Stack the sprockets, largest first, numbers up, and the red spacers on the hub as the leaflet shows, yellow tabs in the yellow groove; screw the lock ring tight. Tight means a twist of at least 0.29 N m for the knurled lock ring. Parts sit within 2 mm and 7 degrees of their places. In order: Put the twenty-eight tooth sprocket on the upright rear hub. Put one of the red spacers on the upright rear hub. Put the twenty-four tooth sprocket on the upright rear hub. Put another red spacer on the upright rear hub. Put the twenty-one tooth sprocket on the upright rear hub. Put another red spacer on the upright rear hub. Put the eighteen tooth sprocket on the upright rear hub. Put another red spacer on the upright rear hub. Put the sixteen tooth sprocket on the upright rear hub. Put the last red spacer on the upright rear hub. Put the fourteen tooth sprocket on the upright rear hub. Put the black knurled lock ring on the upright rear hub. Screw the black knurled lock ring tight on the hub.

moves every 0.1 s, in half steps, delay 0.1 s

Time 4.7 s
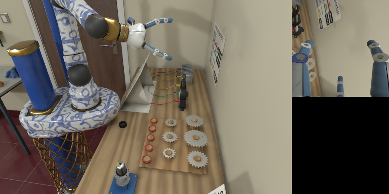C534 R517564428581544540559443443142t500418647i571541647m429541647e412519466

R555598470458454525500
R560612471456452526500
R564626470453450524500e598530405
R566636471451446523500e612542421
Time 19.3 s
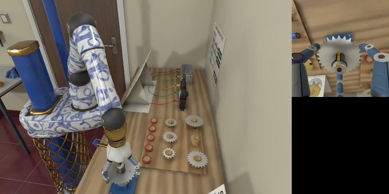C534 R471659364499600500573501568111t500434647i554530647m445529647e444538414

Ri493494501m508495501
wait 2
R500500500t500503500i496498500m504498500
Rt500500501i499500500m499500500
Rt500499500i500501500m499500500
Rt500499500i501501500m498501500
Rt500498500i502501500m498501500
Rt500497500i503501500m497501500
Rt500497500i505504500m496503500
Rm497504500
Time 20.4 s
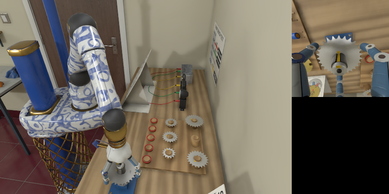C534 R471659364499600500573501568120t500429647i559532647m441531647e444538414

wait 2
Rt500501500
hold
R500496500i500501500
R500492500
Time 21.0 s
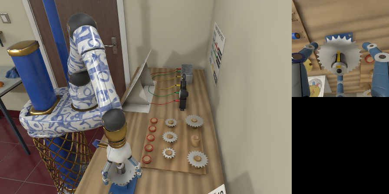C534 R471659364499600500573501568124t500429647i561535647m439534647e444538414

R500482500
R500472500
R500460500
R500450500
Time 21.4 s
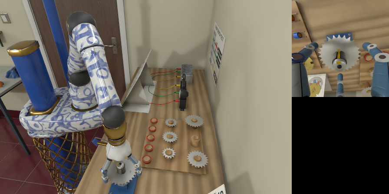C534 R471655364499600500573501568125t500430647i561535647m439535647e442536417

R499450503
R500458500
R500472500
R500488500
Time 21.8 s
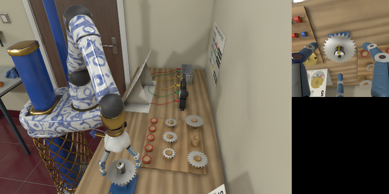C534 R471645364499600500573501568125t500430647i561535647m439535647e440532421

hold
hold
R510500511500496500500t500503500i499499500m502500500
R522498526500492500500t500508500i494496500m506497500
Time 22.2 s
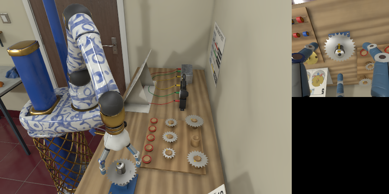C534 R471644365499600500572501569124t500430647i561535647m440535647e440532421

R536496543500490500500t500511500i491494500m509495500
R545498557500490500500t500509500i490495500m509495500
R554510566500490500500t500506500i490495500m509495500
R558524569502488499500t500504500i490495500m509495500
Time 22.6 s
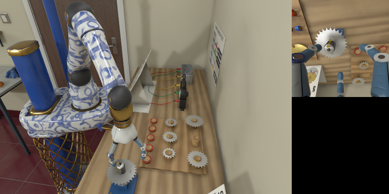C534 R481645376499600499567501574100t500442647i550529647m450529647e442530427

R551546563502488499500t500505500i490494500m509494500
R544564555502488499500t500506500i490494500m510494500
R536576543499488498500t500508500i490494500m510494500
R529582535499488498500t500508500i490494500m510494500
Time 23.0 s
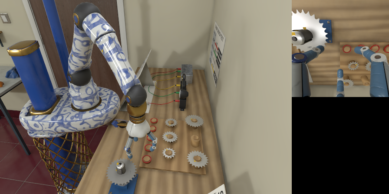C534 R490655387499600500561500579080t500447647i539523647m460523647e451535426

R521574524499490498500t500509500i495497500m509495500
R513562514500490500500t500511500i495497500m505497500
R504542507500492500500t500512500m504498500
R501524504499494498500t500506498i490494497m509495497
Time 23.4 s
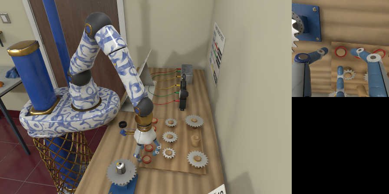C534 R494671392499600500554500584057t500462647i531518647m469517647e458541422

R501510502499496498500t500502500i498499500m501500500
Rt500502500i501500500m499501500
hold
hold
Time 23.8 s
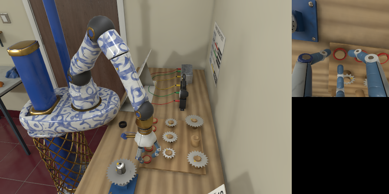C534 R494673392500600500552500585051t500466647i529516646m471517646e458542421

R501508497
R501518497
R501520497
R500518500
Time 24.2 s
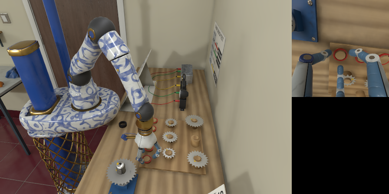C534 R494675392500600500552500585052t500466647i529517646m471517647e460544420

R500514500
R500512500
hold
hold
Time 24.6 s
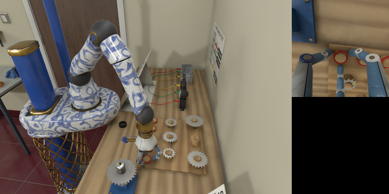C534 R494678392500600500553500585052t500466647i529517646m471517647e461546419

hold
Rt500505500i496498500m504498500
hold
Rt500505500i496498500m504498500
Rt500504500i496498500m504497500
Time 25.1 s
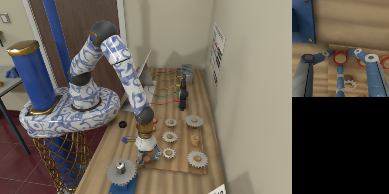C534 R494678392500600500553500585043t500471647i526515646m474515646e461546419

Rt500502499i498499499m502498499
Rt500508497i490494496m510494496
Rt500514495i482490492m518490492
Rt500517493i479488490m521488490
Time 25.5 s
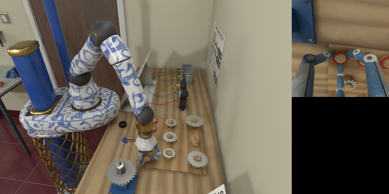C534 R494678392500600500553500585037t500474646i523513646m477513646e461546419

R500498500
R500496500t500515494i481489491m519489491
R500490500
R500484500t500514495i482490492m518490492
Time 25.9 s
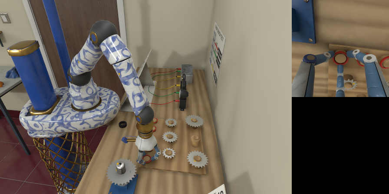C534 R494677392500600500553500585037t500474646i523513646m477513646e460545419

R500476500
R500468500
R497452499
R494434496
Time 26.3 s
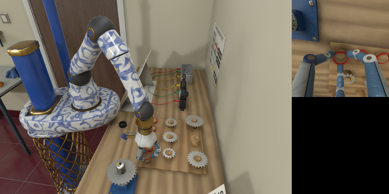C534 R494670392500600500553500585037t500474646i523513646m477513646e457541422

R487422487t500513494i483490492m517490492
R479418476t500513495i484490493
R470420462m517491493
R461428454i483490492m517491492
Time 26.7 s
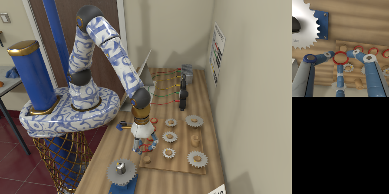C534 R488651385501600499553500585037t500474646i524513646m477514646e447532426

R454440446
R448454440
R443470433
R442484429
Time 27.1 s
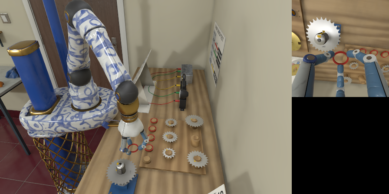C534 R478642374500600500552500585037t500474646i524513646m477514646e439530425

R449504437
R464524455
R479530476
R491524492
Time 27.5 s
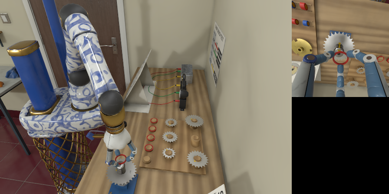C534 R470646364500600500553500585037t500474646i524513646m477514646e437533419

R499514498
hold
R500502500
hold
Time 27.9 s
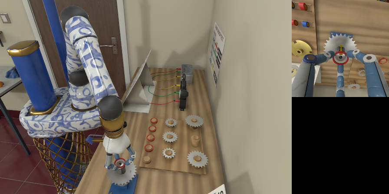C534 R470648364500600500553500585037t500474646i524513646m477514646e438533418

hold
R500502500
R500506500
R500510500
R500512500
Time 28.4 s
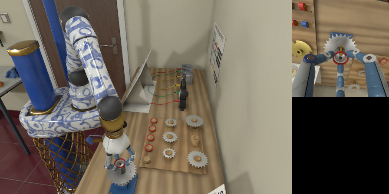C534 R470649364500600500553500585037t500474646i524513646m477514646e438534417

R500516500m516490492
R500518500
R500518500
R498518501
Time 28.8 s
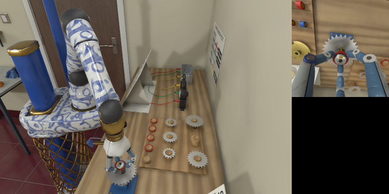C534 R470652364500600500553500585037t500474646i523513646m477513646e439535416

R498516501
R500514500
R500512500e510506499
R500510500t500514494m517490492
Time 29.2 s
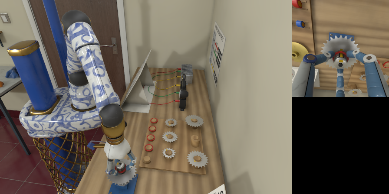C534 R470656364500600500553500585037t500474646i523513646m477513646e441537414

hold
hold
hold
Rt500511496i487492495m514492495
Rt500504499i495497499m505497499
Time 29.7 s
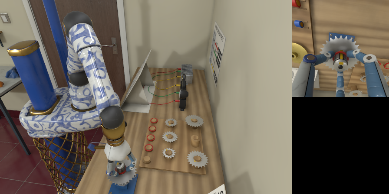C534 R470657364500600500553500585037t500474646i523513646m477513646e441537414

Rt500499500i501500500m499500500
Rt500499500i501500500m499500500
Rt500498499i501501499m499501499
Rt500498500i502501500m498501500
Rt500494500i505503500m495503500
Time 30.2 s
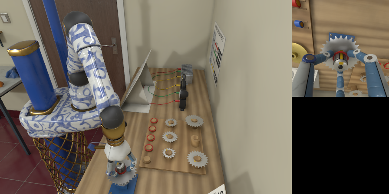C534 R470657364500600500553500585042t500472646i525515646m475515646e441537414

Rt500488500i510506500m490506500
Rt500484500i514508500m486508500
Rt500482500i516509500m484509500
Rt500482500i516509500m484509500
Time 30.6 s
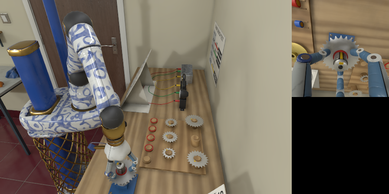C534 R470657364500600500553500585075t500454646i539523646m461522646e441537414

Rt500483500i515509500m485509500
hold
hold
Ri502501500
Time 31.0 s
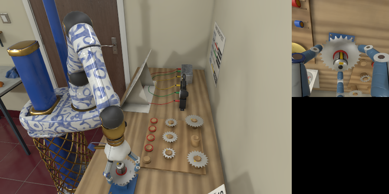C534 R470657364500600500553500585107t500438646i553531646m447531646e441537414

hold
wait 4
R500498500
R500494500
R500488500
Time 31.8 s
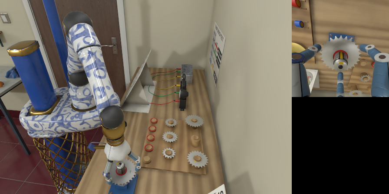C534 R470656364500600500553500585109t500437646i554531646m446531646e441537415

R500476500
R500466500
R499464503
R501466502
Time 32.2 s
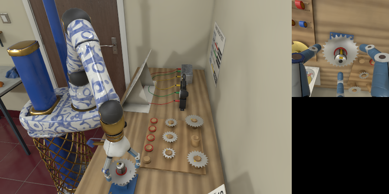C534 R470649364500600500553500585109t500437646i554531646m446531646e439534418

R506464506500504500500
R515464514500508500500
R538476536502510499500
R559492556502512499500
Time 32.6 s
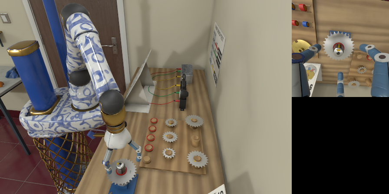C534 R474643368500600500557500582109t500437646i554531646m446531646e439531422

R572500568501514502500
R576504573500514500500
R578506573500514500500
R578510573502512499500
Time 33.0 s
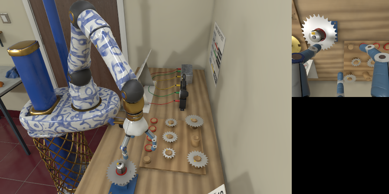C534 R490644383500600500565501576109t500437646i554531646m446531646e445531429

R578514573502512499500
R576516573500514500500
R576516573500514500500
R576516573501512497500
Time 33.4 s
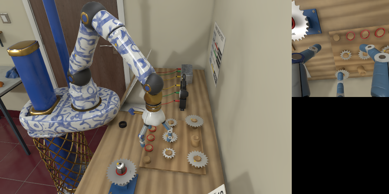C534 R506647399499600500572501569109t500437646i554531646m446531646e454533434

R575516571501512497500
R575516571500514500500
R578518573500514500500
R578518573499514498500
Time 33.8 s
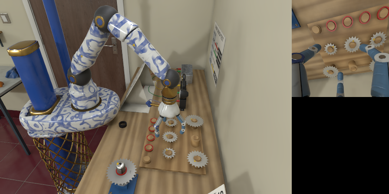C534 R523651414499600500579501561109t500437646i554531646m446531646e464538439

R575516571501512497500
R575516571501512497500
R576516573499514498500
R576518573500514500500
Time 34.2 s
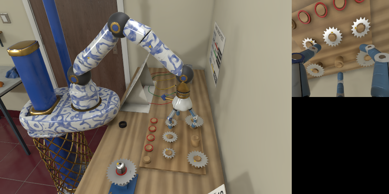C534 R539654430499600500585501553109t500437646i554531646m446531646e474546446

R575518571502512499500
R572522568501512497500
R560528558499514498500
R545532544499514498500
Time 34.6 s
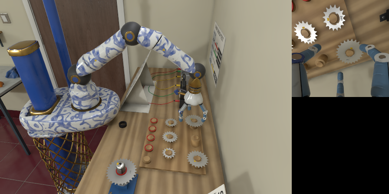C534 R556660446499600500590501543109t500437646i554531646m446531646e484557453

R527528524499510498500
R512520511501506497500
R503510503501504497500
hold
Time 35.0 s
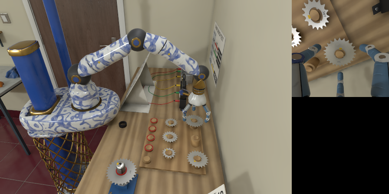C534 R558664448500600500592500538109t500437646i554531646m446531646e487562455

hold
R499508496500496500500
R500518494500494500500
R501524496
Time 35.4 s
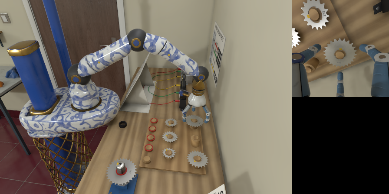C534 R558666448500600500591500540109t500437646i554531646m446531646e488563455

R499522498
R500518500
R500514500
hold
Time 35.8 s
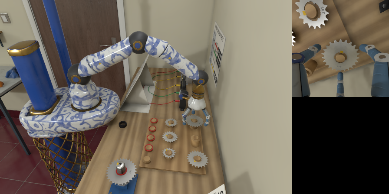C534 R558670447500600500591500541109t500437646i554531646m446531646e489565455

hold
hold
Rt500507500i495497500m505497500
hold
Ri495497500m505497500
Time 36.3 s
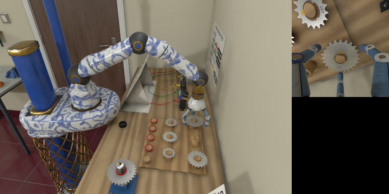C534 R558670447500600500591500541100t500443646i551529646m449529646e489565455

Ri495497500m505497500
Rt500496500i499499500m501499500
Rt500500501i495497501m505497501
Rt500504501i490495500m510495500
hold
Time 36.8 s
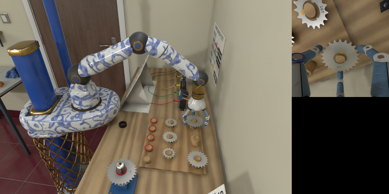C534 R558670447500600500591500541095t500443647i548527647m453527647e489565455

Rt500507500i490494500m510495500
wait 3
R500496500
R500490500
R500480500
R498470501
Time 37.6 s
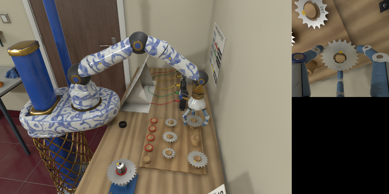C534 R558668447500600500591500541095t500443647i548527647m453527647e489564455

R497462497500496500500i489496499m510495499
R490456491500492500500
R472452474500490500500
R451450456500488500500
